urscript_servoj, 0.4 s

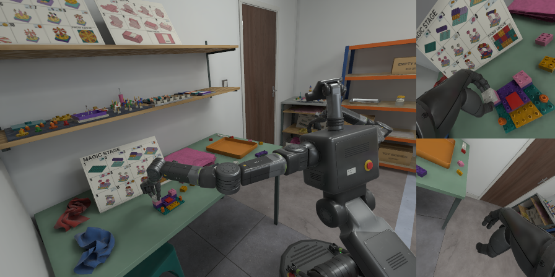R joints 65 69 -28 130 68 -96 47, 449 -300 133, 0 0 -100, 100 0 0, 44, tips 15 17 125, 24 76 125, 6 76 125, -10 40 66, -21 39 60. L joints 100 96 -82 47 102 -61 -27, 342 824 69, 0 0 -100, -90 -43 0, 31, tips 15 -23 124, 24 -69 125, 6 -68 126, -10 -43 56, -22 -42 51. Torso joints 155. Base. Camera -548 819 648, 89 -30 -34, -35 -93 -9
servoj([1.1403, 1.1977, -0.4873, 2.2724, 1.1795, -1.6675, 0.8262]) # right
rq_move(138) # right
set_thumb([0.015, 0.017, 0.125]) # right
set_index([0.024, 0.076, 0.125]) # right
set_middle([0.006, 0.076, 0.125]) # right
set_ring([-0.010, 0.040, 0.066]) # right
set_little([-0.021, 0.039, 0.060]) # right
servoj([1.7457, 1.6697, -1.4385, 0.8248, 1.7766, -1.0563, -0.4703]) # left
rq_move(174) # left
set_thumb([0.015, -0.023, 0.124]) # left
set_index([0.024, -0.069, 0.125]) # left
set_middle([0.006, -0.068, 0.126]) # left
set_ring([-0.010, -0.043, 0.056]) # left
set_little([-0.022, -0.042, 0.051]) # left
set_torso([0.155])
set_base([0.000, 0.000, 0.0000])

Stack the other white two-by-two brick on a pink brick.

servoj([1.1389, 1.1988, -0.4869, 2.2717, 1.1797, -1.6658, 0.8254]) # right
set_index([0.023, 0.076, 0.125]) # right
set_little([-0.021, 0.039, 0.059]) # right
servoj([1.7475, 1.7429, -1.3305, 1.1341, 1.6432, -1.1375, -0.2666]) # left
rq_move(115) # left
set_thumb([0.015, -0.013, 0.124]) # left
set_index([0.024, -0.080, 0.126]) # left
set_middle([0.006, -0.081, 0.126]) # left
set_ring([-0.010, -0.041, 0.062]) # left
set_little([-0.021, -0.040, 0.056]) # left
set_base([0.000, 0.000, 0.0002])
